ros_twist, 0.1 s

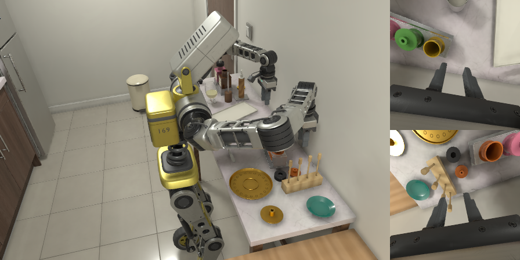R 437 -223 199, 7 -2 -100, 14 99 -1, 34. L 429 142 172, -1 -1 -100, -1 100 -1, 33. Base. Camera -70 -1061 923, 10 81 -58, 98 -18 -8

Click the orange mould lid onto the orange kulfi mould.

right_twist: {linear: {x: 0.000, y: 0.071, z: -0.198}, angular: {x: -0.02, y: -0.08, z: -0.24}}
right_gripper: {position: 0.034}
left_twist: {linear: {x: 0.000, y: 0.000, z: 0.000}, angular: {x: 0.00, y: 0.00, z: 0.00}}
left_gripper: {position: 0.034}
cmd_vel: {linear: {x: 0.000, y: 0.000}, angular: {z: 0.00}}
